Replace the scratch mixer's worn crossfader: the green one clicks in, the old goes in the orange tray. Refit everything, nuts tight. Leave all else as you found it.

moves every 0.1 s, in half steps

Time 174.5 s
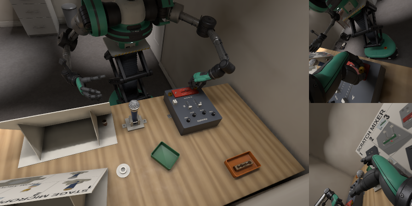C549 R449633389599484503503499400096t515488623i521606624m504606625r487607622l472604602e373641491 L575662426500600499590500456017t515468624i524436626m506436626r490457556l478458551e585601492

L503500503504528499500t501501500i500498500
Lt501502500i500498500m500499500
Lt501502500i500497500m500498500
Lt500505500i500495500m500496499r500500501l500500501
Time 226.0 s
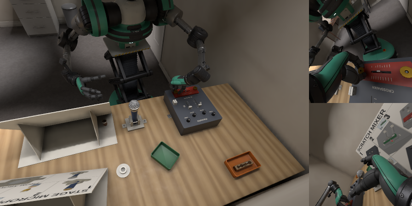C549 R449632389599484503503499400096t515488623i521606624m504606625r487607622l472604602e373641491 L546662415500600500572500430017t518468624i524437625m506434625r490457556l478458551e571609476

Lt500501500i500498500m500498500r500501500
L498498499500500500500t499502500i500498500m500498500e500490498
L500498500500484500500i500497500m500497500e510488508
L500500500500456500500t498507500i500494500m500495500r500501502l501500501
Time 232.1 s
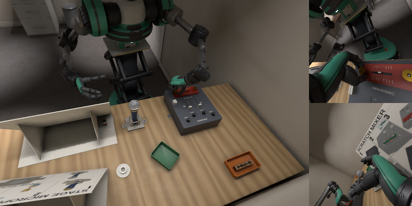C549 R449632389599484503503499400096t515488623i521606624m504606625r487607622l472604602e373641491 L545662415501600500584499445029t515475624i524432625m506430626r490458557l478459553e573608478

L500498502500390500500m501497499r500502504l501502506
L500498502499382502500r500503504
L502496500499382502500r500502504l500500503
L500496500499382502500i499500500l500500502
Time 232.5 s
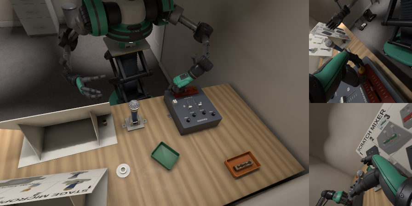C549 R449632389599484503503499400096t515488623i521606624m504606625r487607622l472604602e373641491 L545662415501600501596498527033t515477624i524430625m506429625r490461563l478460558e584612497

L498496500499388502500l500500502
L498496500497398503500r500499502e527484570
L498498500499404502500
L496500501499406502500e505510536
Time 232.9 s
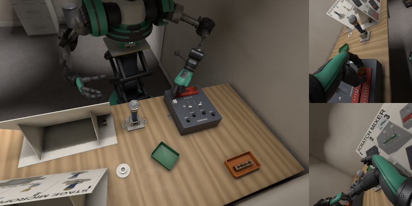C549 R449632389599484503503499400096t515488623i521606624m504606625r487607622l472604602e373641491 L545662416500600501552499585033t515477624i523430625m507429625r490460565l478461559e590610511

L496498499498408500500e489548523
L498500500498400500500e478568503
L500500500500390500500
L500500498500384500500
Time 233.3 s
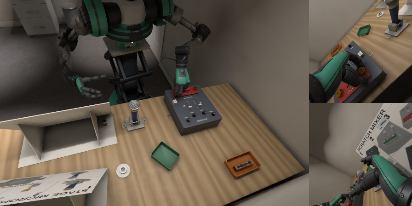C549 R449632389599484503503499400096t515488623i521606624m504606625r487607622l472604602e373641491 L545662416499600501479499598033t515477624i523430625m507429625r490460566l478461559e587620512

L497498497500382500500t500499500
L498500500500390498500t500495500i500505500m500504500e454530419
L498498500501404498500
L498498500501426498500t500495500i500505500m500504500
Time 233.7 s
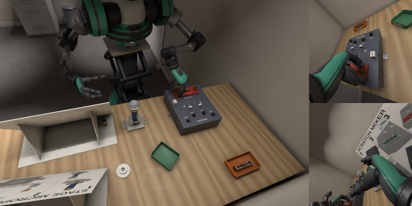C549 R449632389599484503503499400096t515488623i521606624m504606625r487607622l472604602e373641491 L544661415499600499418500557025t515473624i523434625m507432625r490460566l478461559e578627498

L498502500502446500500t500496500i500505500m500505500
L500500502502466500500t500496500i500505500
Lt500496500i501500500m500505500
Lt500497499i500502499m500501499
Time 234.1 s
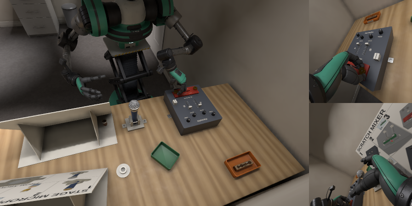C549 R449632389599484503503499400096t515488623i521606624m504606625r487607622l472604602e373641491 L544661415500600500408500539020t515471625i524436626m507435626r490460566l478461559e573630492

Lt501491497i499506498m499504498r500500498l501500498
Lt501487496i498508498m499506497r500500497
L500500500500528500500t501489497i499507498m500505498l501500497e521486518
L502498500500574498500t501489497i499508498m500506498r500500497
L502498501500606498500t501487496m500506498r500500497l501500498
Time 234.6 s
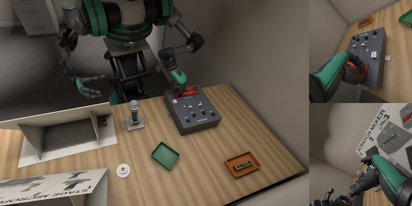C549 R449633389599484503503499400096t515488623i521606624m504606625r487607622l472604602e373641491 L544662415500600500420500561018t516470624i524438625m506436625r490460562l479461556e577627496

L502498501500616498500t501485495m500507498l500500498
L502498500500616500500t500484495i498508498r500500497l500500498e548456579
L501498498498616500500i498508497l500500498
L500496498498610500500r500499497l500499498e526456541
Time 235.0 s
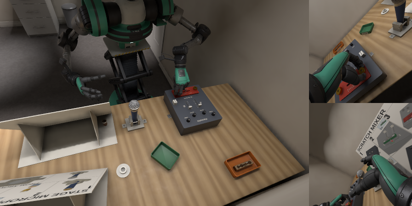C549 R449632389599484503503499400096t515488623i521606624m504606625r487607622l472604602e373641491 L544662416501600502493499600017t516469624i524438625m506437625r490460559l479460554e587619512

L500496498498600500500e522444515
L501496498499594502500
L503496497499594502500r499499499l500499498e501480479
L501496498499596502500
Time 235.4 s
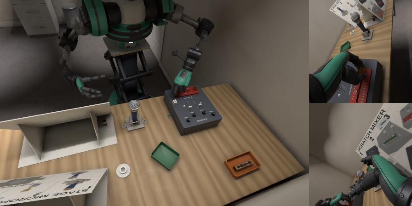C549 R449632389599484503503499400096t515488623i521606624m504606625r487607622l472604602e373641491 L545662416501600501560499580017t516469624i524438625m506437625r490459557l478459552e590611511

L501496498498602500500
L501498498498610500500t499484495r500498499
L502498500500610502500
L502496500500602502500
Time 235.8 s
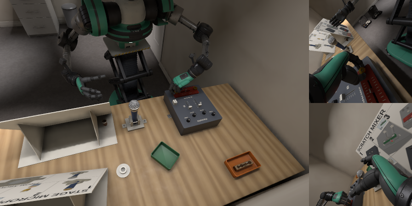C549 R449632389599484503503499400096t515488623i521606624m504606625r487607622l472604602e373641491 L545662416500600500599500516017t516469624i524437625m506437625r490457556l478459551e584613497

L500498500500594500500e460486419
L500498500500586498500
L500498500500580498500t498486496
L500498500502572500500t497492497i499506498m500504498
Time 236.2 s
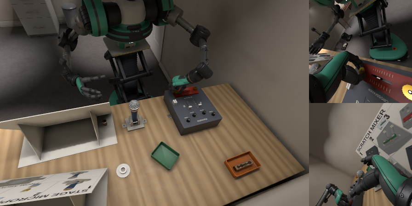C549 R449632389599484503503499400096t515488623i521606624m504606625r487607622l472604602e373641491 L545662415500600499588500453017t517468624i524437625m506437625r490457556l478459551e576611482

L500498502502560500500t499496499i500503499m500502499
L500498502500548498500t500500499i501500500m500499500e476482469
L502500501500530498500t500501500i500499500
L500500500t499501500i500498500m500499500
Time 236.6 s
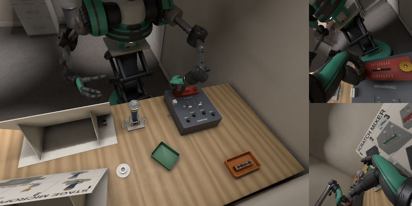C549 R449632389599484503503499400096t515488623i521606624m504606625r487607622l472604602e373641491 L546662415500600500567500425020t517470624i524436625m506435625r490457556l478459551e570608475

L500500500500504500500t499502500i499497500m500498500
Lt499504500i500495500m500496500
Lt499506500i500495500m500494500r500502504l500500503
Lm500496500r500501504l500501503
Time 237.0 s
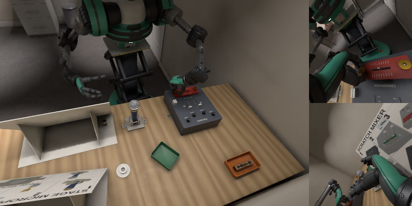C549 R449632389599484503503499400096t515488623i521606624m504606625r487607622l472604602e373641491 L546662415500600500565500424028t516474624i524431625m506431625r490458557l478459551e570608475

Lr500502507l501502506
L498488500t499501500i500499500l500501504e504484499
L498474500r500500503l500500503e508472498
L500464498500494500500r500500502l500500502e508472498
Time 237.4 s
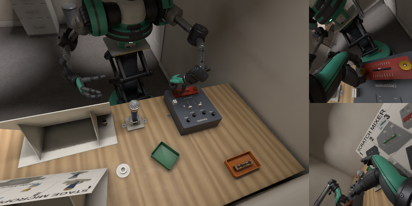C549 R449632389599484503503499400096t515488623i521606624m504606625r487607622l472604602e373641491 L545659415500600500565500424033t515477624i524430625m506429625r490459563l478460557e571605475

L499464494500488500500r500500502
L499472486500472500500
L496486476500454500500r500500501l501500501
L495494464500432502500r500500501
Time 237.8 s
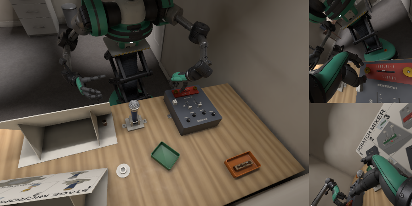C549 R449632389599484503503499400096t515488623i521606624m504606625r487607622l472604602e373641491 L545653412500600500579499439033t515477624i524429625m506429625r490459565l478461558e572603475

L494498456500414502500
L495498452500404502500
L494498450500404500500
L494500456498416500500e526504533
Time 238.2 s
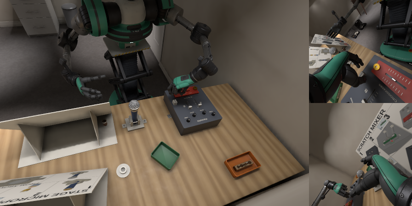C549 R449632389599484503503499400096t515488623i521606624m504606625r487607622l472604602e373641491 L544653402501600501600499501033t515477624i524429625m506429625r490459566l479460559e576606480

L494506466498434500500e521502528
L497514478499458502500e513506520
L498522490498478500500
L499520496
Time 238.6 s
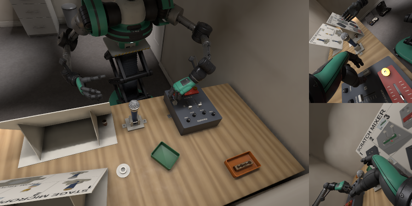C549 R449633389599484503503499400096t515488623i521606624m504606625r487607622l472604602e373641491 L543656397500600501594500535033t515477624i524429625m506429625r490459566l479460559e579607484

hold
L500502500
hold
hold
L499506502
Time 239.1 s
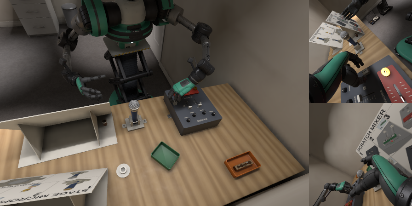C549 R449632389599484503503499400096t515488623i521606624m504606625r487607622l472604602e373641491 L543658397500600500593500535033t515477624i524429625m506429625r490459566l479460559e579607484

L499516506
L499520506
L500516502m500501500
L500514500t500496500i500504500m500505500
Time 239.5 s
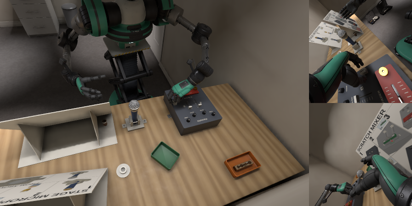C549 R449632389599484503503499400096t515488623i521606624m504606625r487607622l472604602e373641491 L543661398500600500594500535033t515477624i524429625m506429625r490459566l479460559e579609485

L500512500
L500508500i500504500m500505500
Lt500497500i500504500m500505500
Lt500497500i500504500m500505500
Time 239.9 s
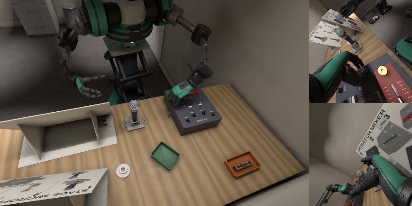C549 R449632389599484503503499400096t515488623i521606624m504606625r487607622l472604602e373641491 L543663398500600500594500535023t515473624i524434625m506435625r490459566l479460559e578610485

Lt500497500i500504500m500505500
Lt500497500i500504500m500505500
Lt500497500i500504500m500505500
Lt500501500i500505500m500501500
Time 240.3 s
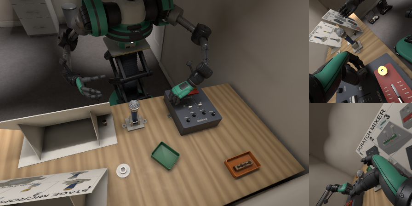C549 R449632389599484503503499400096t515488623i521606624m504606625r487607622l472604602e373641491 L543663398500600500594500535016t515471624i524439625m506441626r490459566l479460559e578610485

Lt500498500i499500500m500501499
Lt501490498i499503499m500504498r500500498l500500499
Lt502482494i499505497m500508496r500500497l500500497
Lt502480493i499509497m500510496
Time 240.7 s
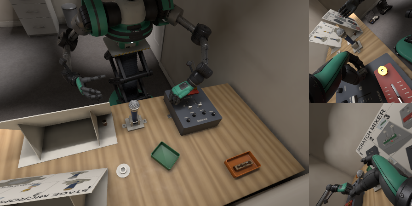C549 R449632389599484503503499400096t515488623i521606624m504606625r487607622l472604602e373641491 L543663398500600500594500535014t515469624i524440625m506441625r490459564l479460558e578610485

L500488500r500500497
L500472502i498510497m499511495r500500497l501499498
L503462505l501499498
L510466514r500500497l500499498
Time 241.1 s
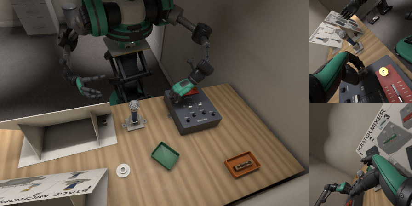C549 R449632389599484503503499400096t515488623i521606624m504606625r487607622l472604602e373641491 L543658398500600500594500535013t516468624i524440625m506441625r490460561l479460555e579608486

L524478533500502500500
L542490556r500499497l500500498e533492554
L555498573500502502500e540492571
L563498582500504500500r500499498l500499498
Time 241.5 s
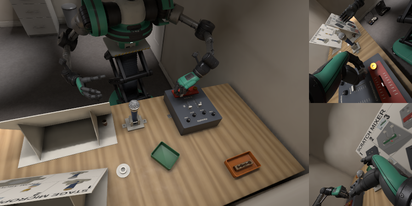C549 R449632389599484503503499400096t515488623i521606624m504606625r487607622l472604602e373641491 L551655409500600500594500534013t516468624i523440625m506441625r490459558l479459553e586606496

L555500573
L540500554
L522502530502502501500r499499499l500500499
L509500510
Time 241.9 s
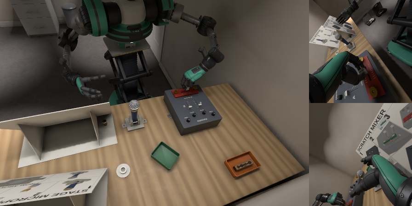C549 R449632389599484503503499400096t515488623i521606624m504606625r487607622l472604602e373641491 L560655421500600499595500533013t516469624i523440625m506442625r490458557l478458551e590606508

L502500501
hold
hold
L498504499503508503500
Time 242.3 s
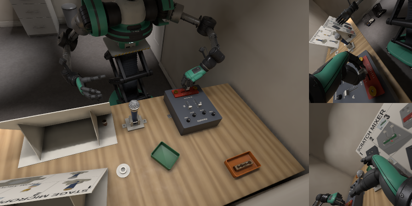C549 R449632389599484503503499400096t515488623i521606624m504606625r487607622l472604602e373641491 L560655421499600500595500532013t516469624i523440625m506442625r490458556l478458551e590606508

L497508497504520507500
L497512497504518507500
L500512498501510504500
L500512500
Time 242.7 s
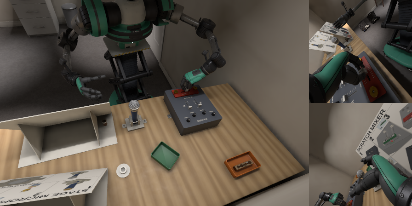C549 R449633389599484503503499400096t515488623i521606624m504606625r487607622l472604602e373641491 L559658420495600502598504522013t516468624i523440625m506442625r490458556l478458551e589608504

L500510500
L500508500
Lt500482494i499509497r500499499
hold
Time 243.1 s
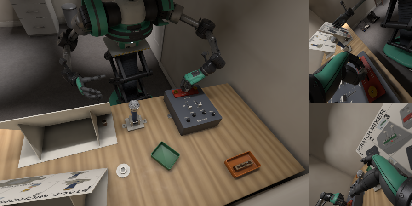C549 R449632389599484503503499400096t515488623i521606624m504606625r487607622l472604602e373641491 L559659421495600502598504522013t516469624i524440625m506441625r490457556l478458551e588609504

hold
L500504500
L500510498
L500512498
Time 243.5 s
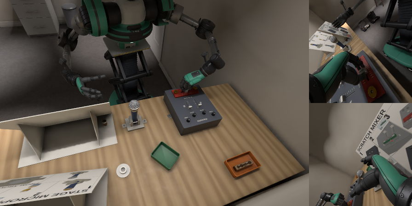C549 R449632389599484503503499400096t515488623i521606624m504606625r487607622l472604602e373641491 L559661421495600502598504522013t515469624i524440625m506442625r490457556l478458551e588609504

L502512500t500486496i499507498m499508497
L502508500t500495499i500502499m500503499
L502504500t500501500i500499500m500499500
Lt500501500i500499500m500499500
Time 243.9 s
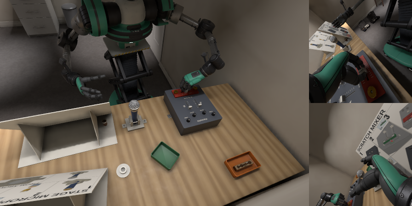C549 R449632389599484503503499400096t515488623i521606624m504606625r487607622l472604602e373641491 L559661420495600502598504522016t516470624i524439625m506440626r490457556l478458551e588609504

Lt500502500i500498500m500498500
L500502500t500502500i500498500m500498500
Lt500506500i500494500m500493500r500501501l500501501
Lt500509500i499491500m500488500r500501502
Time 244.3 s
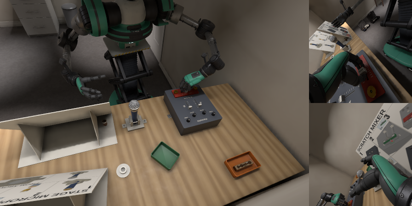C549 R449632389599484503503499400096t515488623i521606624m504606625r487607622l472604602e373641491 L559661420495600502598504522024t515474624i524434625m506435626r490458556l478459551e588609503

Lt500506500m500490500r500502506l500501504
Lr500501504
L500496500i500498500m500499500r500503505l501501506
L500484500r500502503
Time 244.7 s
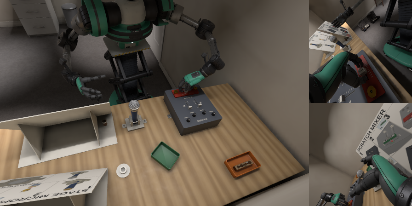C549 R449632389599484503503499400096t515488623i521606624m504606625r487607622l472604602e373641491 L559661420495600502598504522036t515479624i524428625m506427626r490461562l478460557e588609503

L500472500r500501503l501501504
L500464500498498499500e506480507
L500460502493494498500t500503500i500497500m500497500r500499502
L500452502484482494500t500509500i500491500m500491500
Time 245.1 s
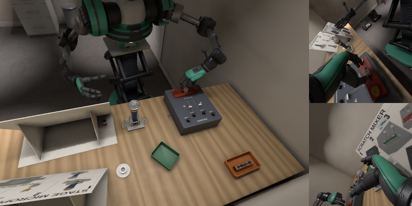C549 R449632389599484503503499400096t515488623i521606624m504606625r487607622l472604602e373641491 L559653420497600498597503525039t515480624i524426625m506426626r490460565l479461559e589606505

L500446502473472490500t500512500i500489500m500488500
L500438502462462489500t500509500r500500501
L500432502454456490500i500496500
L500434502453458493500m500499500
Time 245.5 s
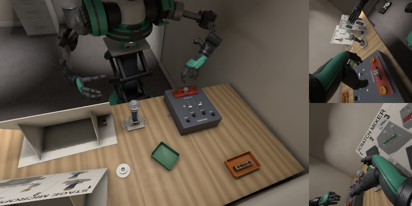C549 R449632389599484503503499400096t515488623i521606624m504606625r487607622l472604602e373641491 L560639419510595471586507551060t515490624i524416625m506415626r490460566l479461559e593602522

L500442502456464496500
L500456502465474500500
L500470500476482502500
L500486500488490501500
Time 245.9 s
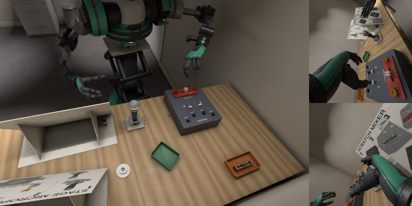C549 R449632389599484503503499400096t515488623i521606624m504606625r487607622l472604602e373641491 L560631419517586453576519563060t515491624i524416625m506415626r490460566l479461559e593599535

L500496500
hold
hold
hold
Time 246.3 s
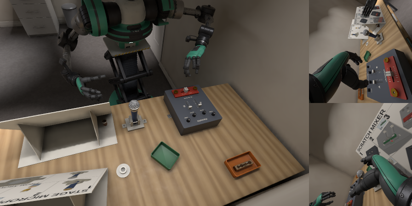C549 R449632389599484503503499400096t515488623i521606624m504606625r487607622l472604602e373641491 L560631419517586452575520563060t515491624i524416625m506415626r490460566l479461559e593599536

hold
hold
hold
hold
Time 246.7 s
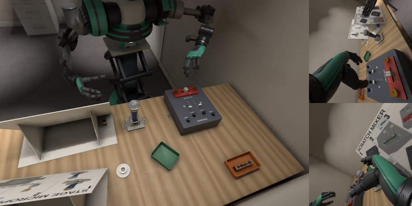C549 R449632389599484503503499400096t515488623i521606624m504606625r487607622l472604602e373641491 L560631419517586452575520563060t515491624i524416625m506415626r490460566l479461559e593599536

done
